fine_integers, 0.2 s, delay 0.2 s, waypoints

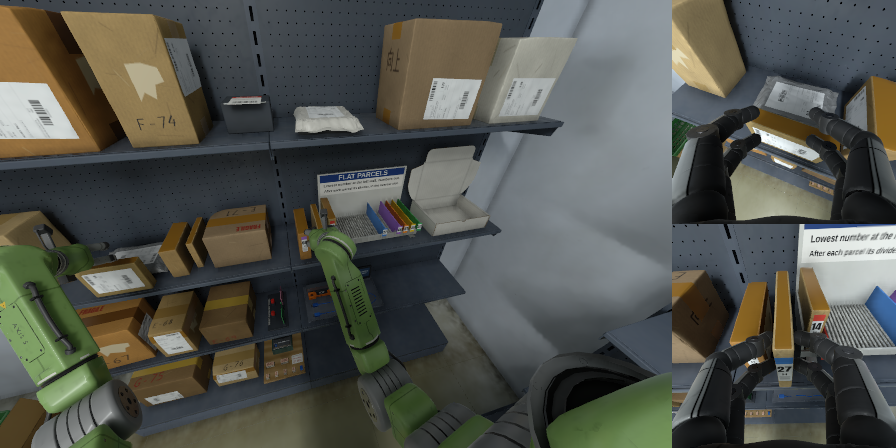R 697 -104 1169, 87 0 -49, 0 -100 -1, 17, tips 18 -16 146, 18 17 146, -18 17 146, -18 -16 147. L 697 536 1202, 75 26 -61, 33 -95 0, 55, tips 18 35 147, 18 -35 147, -18 -35 147, -18 35 147. Base. Head -14 37. Camera 121 -18 1652, 77 -19 -61, -24 -97 0
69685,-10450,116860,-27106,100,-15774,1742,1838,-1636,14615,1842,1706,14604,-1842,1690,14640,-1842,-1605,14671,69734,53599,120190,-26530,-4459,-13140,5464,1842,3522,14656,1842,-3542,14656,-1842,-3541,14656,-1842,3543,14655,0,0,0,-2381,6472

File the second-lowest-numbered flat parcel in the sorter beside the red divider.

68171,-12167,126131,-27342,217,-15721,256,1840,-1030,14383,1842,767,14276,-1842,508,14222,-1842,-458,14245,64876,45576,117316,-28414,-1148,-12465,5506,1842,3544,14659,1842,-3574,14660,-1842,-3573,14660,-1842,3575,14659,-38,-42,0,-2377,6472
